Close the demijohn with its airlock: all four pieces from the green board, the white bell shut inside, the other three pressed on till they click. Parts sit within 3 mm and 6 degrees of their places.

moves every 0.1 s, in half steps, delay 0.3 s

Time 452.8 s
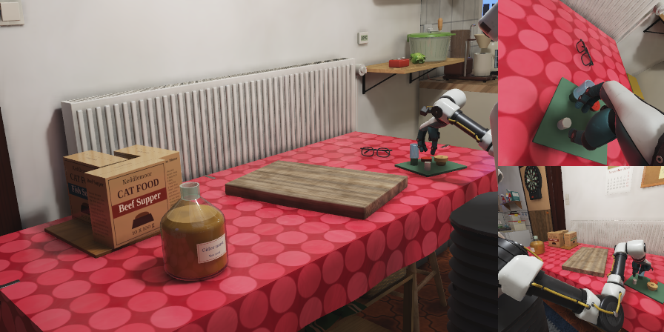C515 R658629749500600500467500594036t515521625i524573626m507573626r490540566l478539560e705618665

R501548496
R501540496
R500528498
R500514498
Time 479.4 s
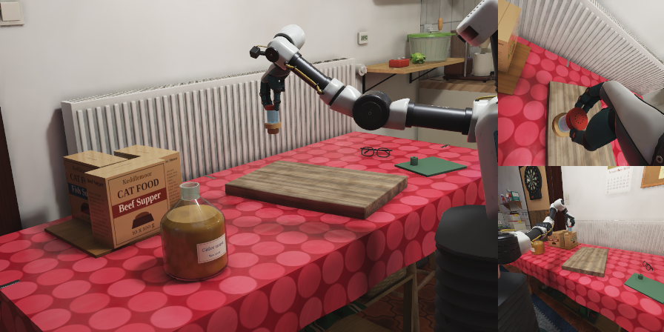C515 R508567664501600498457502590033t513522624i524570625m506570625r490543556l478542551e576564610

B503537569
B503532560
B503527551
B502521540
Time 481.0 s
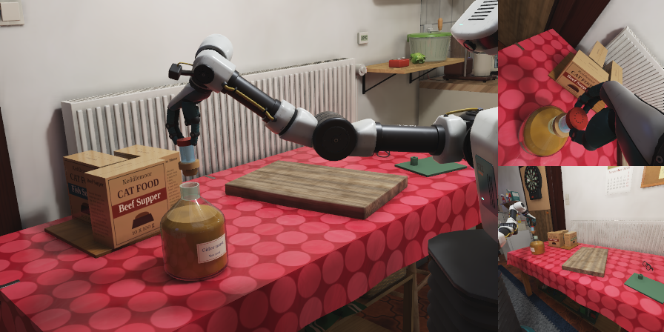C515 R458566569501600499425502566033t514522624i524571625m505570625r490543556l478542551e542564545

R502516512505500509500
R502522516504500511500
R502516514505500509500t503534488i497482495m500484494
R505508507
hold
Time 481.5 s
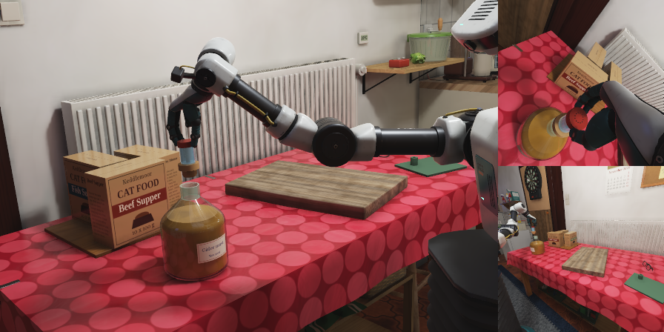C515 R458568571498600500425498566033t514522624i524571625m505570625r490543556l478542551e542568546

R505502497
hold
hold
hold
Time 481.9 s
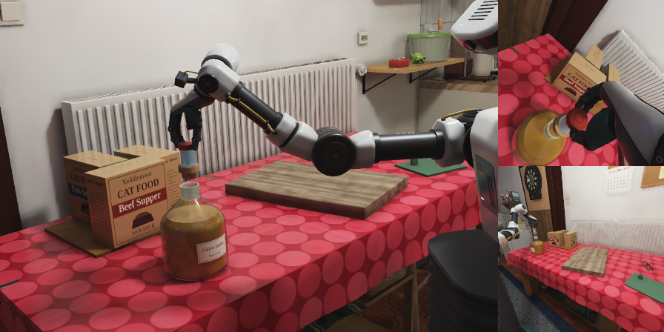C515 R458570572495600501425495566033t513522624i523571625m506570625r490543556l478542551e542573546

hold
R500500498
hold
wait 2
R505510497
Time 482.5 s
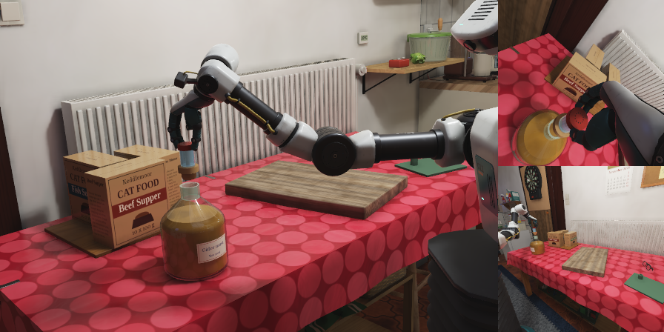C515 R458570572495600501425495566033t513522624i523571625m506570625r490543556l478542551e542573546

R505518497
R505528495
R503528496500500502500
R503530496
R502524498
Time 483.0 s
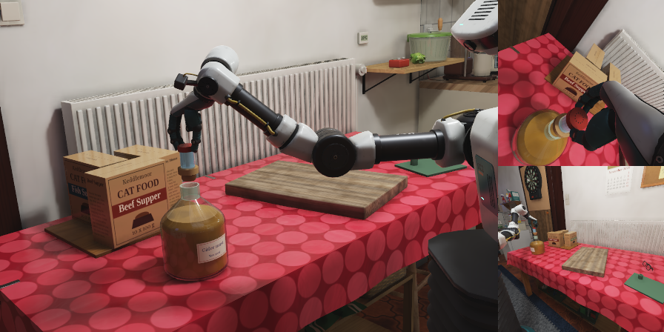C515 R458572572495600501425495566033t513522624i523571625m506570625r490543556l478542551e542574546

R504518499
R503514496
R503508496
hold
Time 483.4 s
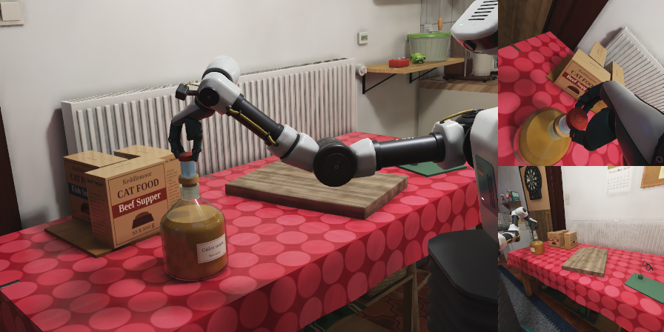C515 R458577572494600501425495566033t513522624i523571625m506570625r490543556l478542551e542580546

hold
hold
Rt501518496i499491498m500491497
Rt501500500i500499500m500499500
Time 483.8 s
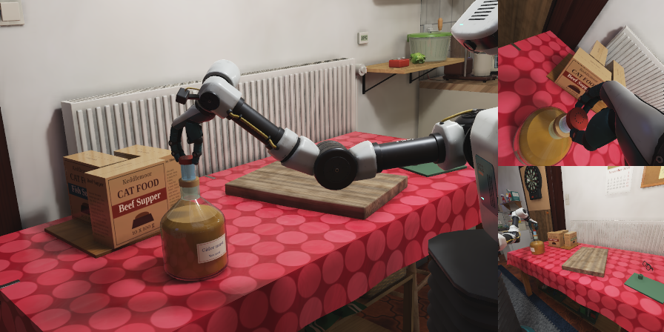C515 R458579572494600501425495566033t513522624i523571625m506570625r490543556l478542551e542581546

Rt500498500i500502500m500502500
Rt500496500i500504500m500504500
Rt500493500i500508500m500508500r500499502l500499501
Rt501493500i500508500m500509500r500496503l501497503
Rt501497500i500504500m501505500r500499505l500498505
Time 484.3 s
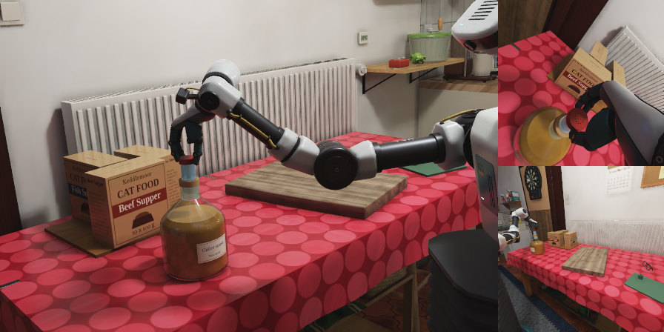C515 R458579572494600501425495566037t513520624i524572625m506572625r490543556l478542551e542581546

Rt501500500m501501500r500499504
R504490499500500498500i500498500r500500507l500500503
R502474498499500492500t501501500i500499500m500499500r500499505l500501503
R509464491498500490500
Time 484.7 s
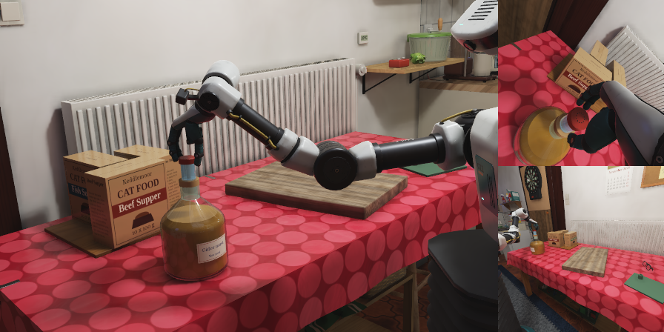C515 R458579572494600501425495566051t514514624i524580625m506580625r490541560l478539554e542581546

R523470479r500500502l501500502
R533488471499500496500
R533502473500500498500
R521508483l500500501
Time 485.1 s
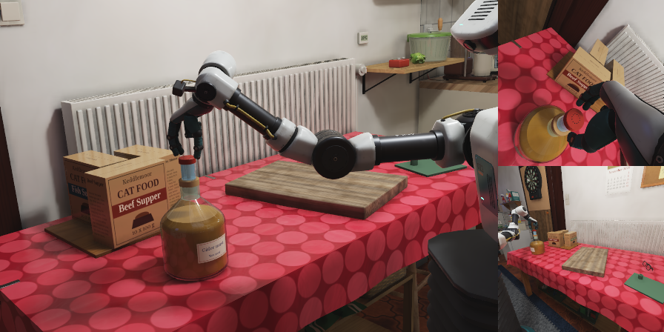C515 R459574571499600500425499566049t515515624i523579625m506579625r490540565l478540558e542575546

R511508492
R505502497
hold
hold
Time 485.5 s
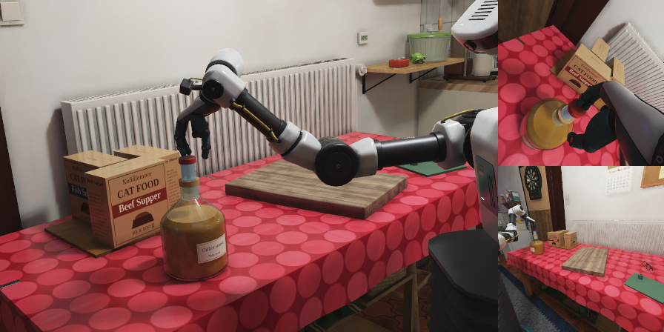C515 R464574567500600500425500566049t515515624i523579625m506579625r490540566l479539559e542578543

R505502497
R504508499
R502512498
R502514498
R502518498
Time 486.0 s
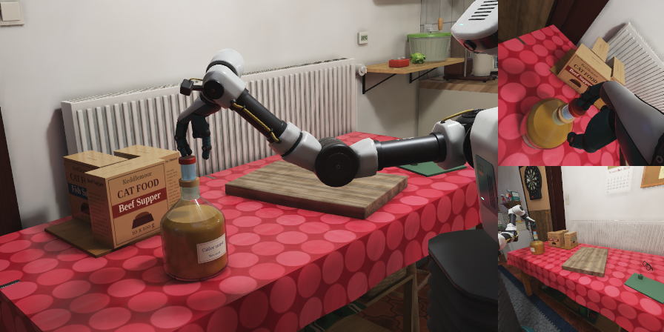C515 R464574567500600500425500566049t515515624i523579625m506579625r490540566l479539559e542578543

R502522498
R502526498500500498500
R502530498m500500501
R502534498
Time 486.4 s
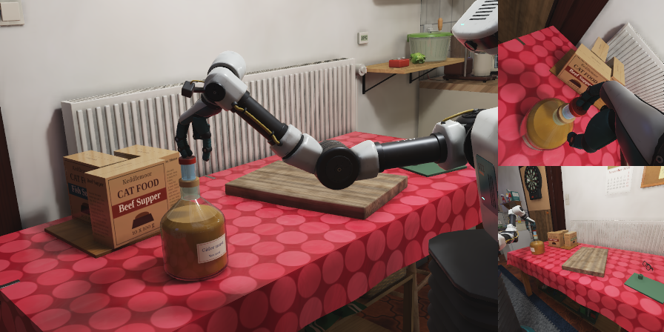C515 R464575567499600500425499566048t515515624i524578625m506579625r490540566l479539559e542580543

R500538498
R500542498
R501546496
R498504500500500500500m500501502
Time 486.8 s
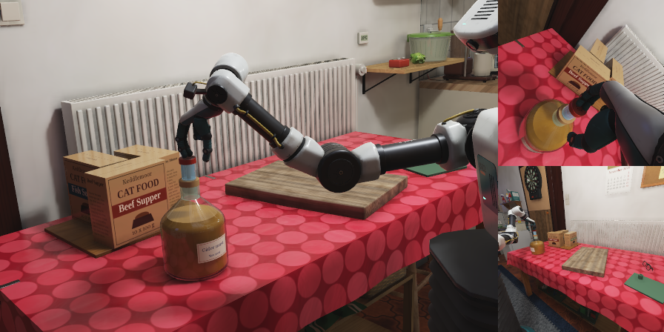C515 R464576567497600502425496566048t515515624i524578625m506578624r490540566l479539559e543582543

R498502500i500502501
Rm500501502
Ri501500500
Ri500499500m500504502
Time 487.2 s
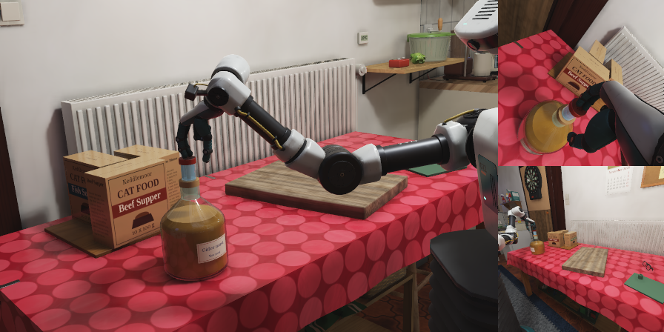C515 R464576567495600503425494566048t515515624i524578625m506577625r490540566l479539559e543583543

Rm500504502
Rm500504501
hold
hold
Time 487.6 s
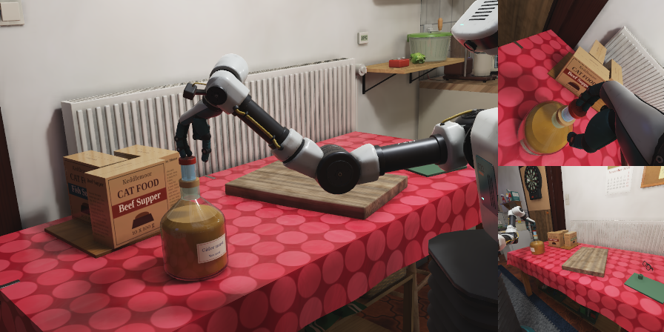C515 R463575567495600502425495566048t515515624i524579626m506577626r490540566l479539559e543582543

Rm501504501
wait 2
R502490498m500504500
R502472498
R509446497m500502500
R519434493498500498500m500498500
R532442489499500496500
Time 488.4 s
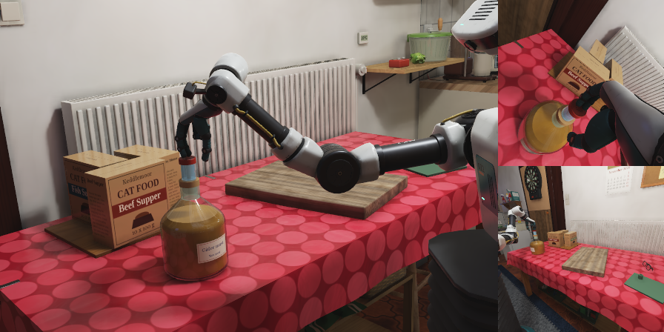C515 R463575567496600502425496566049t515515624i524578626m507580626r490540566l479539559e543582543

R539460484497500493500m500498499
R537478485
R528486488499500496500
R517494493
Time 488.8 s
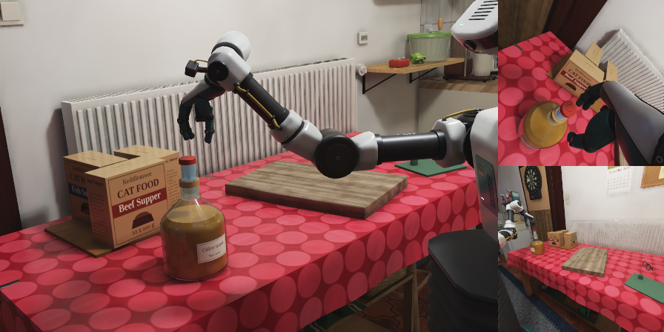C515 R467563566498600501425498566049t515515624i524578626m506579626r490540566l479539559e542573543

hold
hold
hold
hold
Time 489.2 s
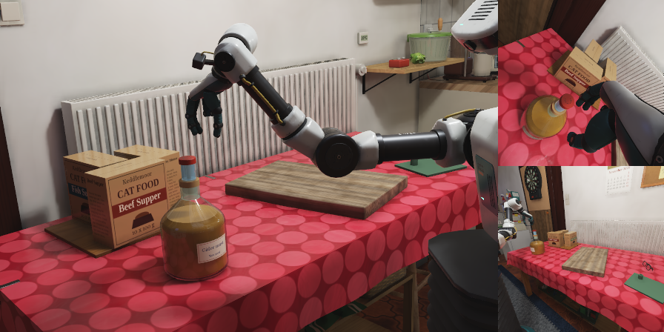C515 R472561565500600500425500566048t515515624i524578626m506579625r490540566l479539559e542572541

hold
hold
hold
hold
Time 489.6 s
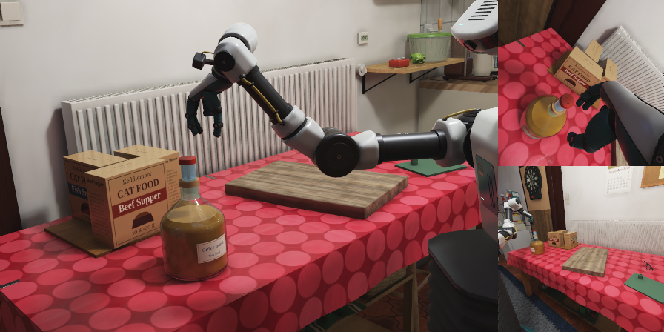C515 R472561565501600500425500566048t515515624i524578626m506579625r490540566l479539559e542572541

hold
hold
hold
hold
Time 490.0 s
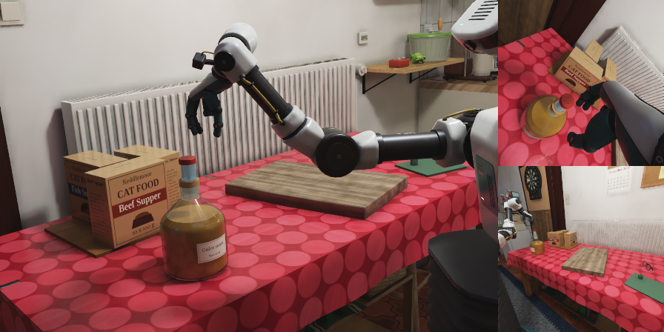C515 R472561565501600500425500566048t515515624i524578626m506579625r490540566l479539559e542572541

done
